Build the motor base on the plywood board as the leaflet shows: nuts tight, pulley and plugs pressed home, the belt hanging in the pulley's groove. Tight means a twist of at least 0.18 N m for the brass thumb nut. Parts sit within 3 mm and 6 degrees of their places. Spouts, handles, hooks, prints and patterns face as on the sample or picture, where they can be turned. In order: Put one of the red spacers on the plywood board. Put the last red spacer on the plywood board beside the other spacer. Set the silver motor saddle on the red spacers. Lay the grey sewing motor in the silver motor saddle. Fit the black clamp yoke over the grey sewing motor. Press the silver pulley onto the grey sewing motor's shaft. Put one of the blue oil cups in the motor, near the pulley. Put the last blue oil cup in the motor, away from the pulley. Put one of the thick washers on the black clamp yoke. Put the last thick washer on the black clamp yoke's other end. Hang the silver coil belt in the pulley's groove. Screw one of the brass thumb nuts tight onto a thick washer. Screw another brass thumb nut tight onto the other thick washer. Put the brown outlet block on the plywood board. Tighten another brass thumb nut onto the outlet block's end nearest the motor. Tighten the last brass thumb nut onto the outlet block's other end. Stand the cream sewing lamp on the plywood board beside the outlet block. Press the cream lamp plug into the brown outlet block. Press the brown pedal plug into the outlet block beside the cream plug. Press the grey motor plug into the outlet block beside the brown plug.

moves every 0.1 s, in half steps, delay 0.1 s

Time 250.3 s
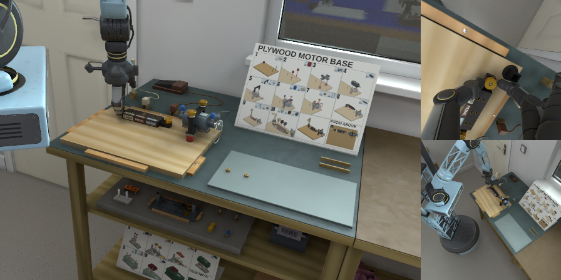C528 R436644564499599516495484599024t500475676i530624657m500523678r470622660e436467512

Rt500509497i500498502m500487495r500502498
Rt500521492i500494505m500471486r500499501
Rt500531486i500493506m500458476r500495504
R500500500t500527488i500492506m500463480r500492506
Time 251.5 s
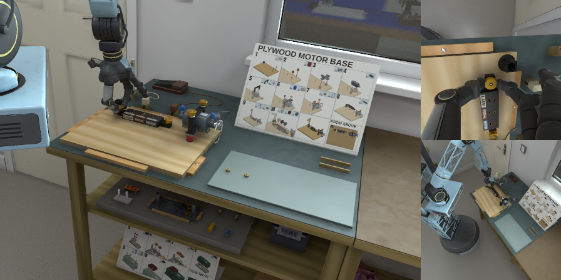C528 R436644564507599513545485588019t500478675i530602674m500519678r470603673e421467516

R499498503502516499500r500497501
R499498503502528499500
R497498503500520500500r500497501
R499498503500508500500r500496502
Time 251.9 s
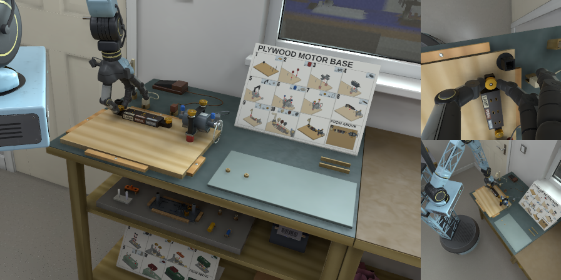C528 R435644564509599513554485582018t500478675i530600675m500519678r470599675e417467517

hold
hold
R499498503503516501500
R499498503503528501500
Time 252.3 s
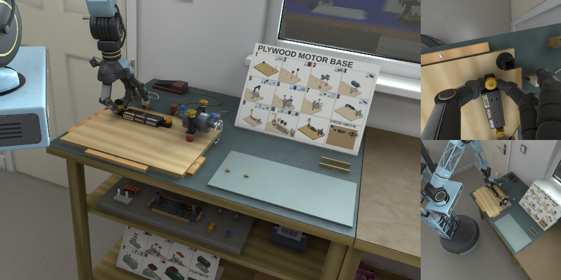C528 R436644564509599512556485581018t500478675i530600675m500519678r470595676e416467517

R497498503502522499500
hold
R499498503
hold
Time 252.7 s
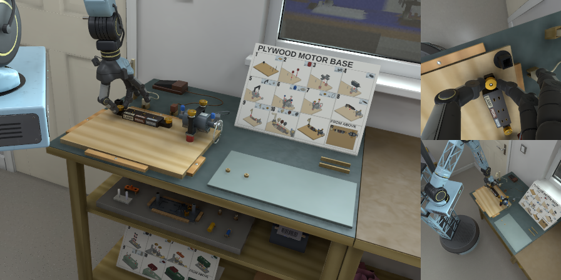C528 R435644564511599511565485574018t500478675i530600675m500519678r470595676e413468518

Rt500522491m500467483
Rt500507498m500488496
Rt500499500m500500501
Rm500501500
Rt500500499
R500500500500502500500t500500499m500500499
Rt500498499m500502499
Rt500498500m500503500
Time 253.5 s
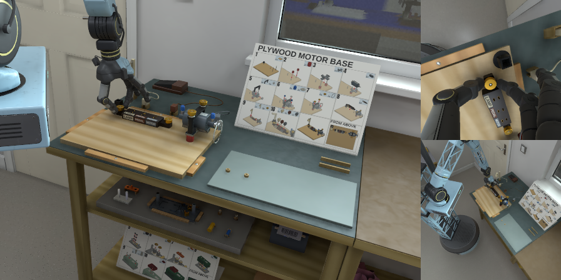C528 R435644564511599511566484573024t500475675i530600675m500522678r470595676e413468518

Rt500498500m500503500
R500500500i500502499r500502499
R500498500i500513492m500502500r500515492
R500484500i500518488r500518489
R500470500500496500500t500500501i500517488r500516490e513476480
